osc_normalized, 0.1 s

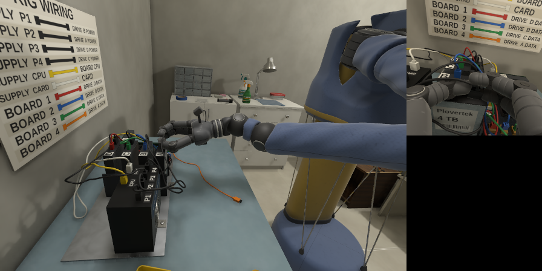R 246 -992 971, 2 -98 -22, -99 -4 9, 4, tips 0 -15 157, 15 1 156, -15 21 161. Base. Camera 787 -902 1231, -91 9 -41, 7 100 7

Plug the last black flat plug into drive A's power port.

[0.000, 0.000, 0.000, 0.000, 0.000, 0.000, 1.00, 0.000, 0.006, 0.000, 0.000, -0.007, 0.004, 0.000, -0.008, -0.002, 0.000, 0.000, 0.000]
